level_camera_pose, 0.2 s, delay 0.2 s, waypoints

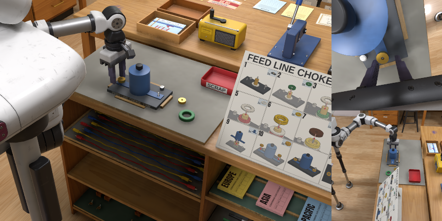R -151 876 1291, 1 100 1, -60 1 -80, 37. Base. Camera 929, 1 62 78, 100 -2 0
R462719573501600501440501420037 B500500500

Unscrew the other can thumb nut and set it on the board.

R458719570500600501440501420036 B499501500
